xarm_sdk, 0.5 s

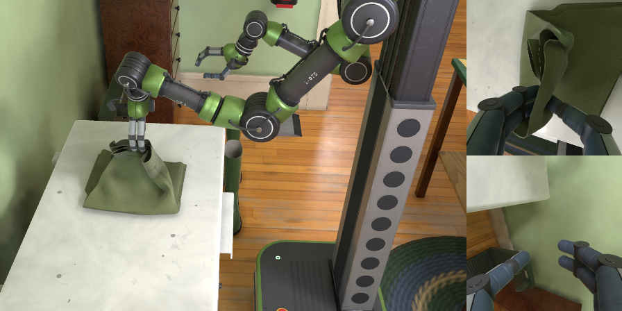R 462 -264 1033, 88 -7 -47, 47 -4 88, 35, tips 0 -27 145, 12 26 146, -12 25 146. L 622 140 1006, 1 30 -96, -3 -95 -30, 3, tips 0 8 143, 12 -11 146, -12 -11 146. Base. Camera 393 1362 1929, -2 -79 -61, -100 0 4
right.set_servo_cartesian([462.4, -264.4, 1033.2, 118.2, 0.0, 85.3])
right.set_gripper_position(239)
right.move_thumb(0.0, -26.8, 145.0)
right.move_index(11.5, 25.9, 146.1)
right.move_middle(-11.5, 25.5, 146.4)
left.set_servo_cartesian([622.0, 140.2, 1006.3, -162.8, -0.1, -1.6])
left.set_gripper_position(17)
left.move_thumb(0.0, 8.5, 143.1)
left.move_index(11.5, -11.2, 145.6)
left.move_middle(-11.5, -11.2, 145.9)
base.move(0.0, 0.0, 0.0)

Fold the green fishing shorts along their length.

right.set_servo_cartesian([462.7, -264.6, 1033.1, 118.2, 0.0, 85.3])
right.move_thumb(0.0, -27.4, 144.9)
right.move_index(11.5, 26.9, 146.1)
right.move_middle(-11.5, 25.3, 146.4)
left.set_servo_cartesian([621.8, 141.9, 1006.6, -162.7, -0.1, -1.6])
left.set_gripper_position(0)
left.move_thumb(0.0, -2.8, 138.1)
left.move_index(11.5, 0.5, 140.7)
left.move_middle(-11.5, 0.7, 140.9)
